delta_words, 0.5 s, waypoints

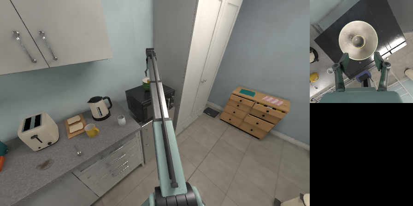R -47 380 1031, -3 97 26, 99 -1 13, 69. Base. Head -39 35. Camera 780, 0 58 81, 100 0 0

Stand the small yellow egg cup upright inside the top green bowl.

R right 19 up 13 near 54 tipaway 0 B500500500
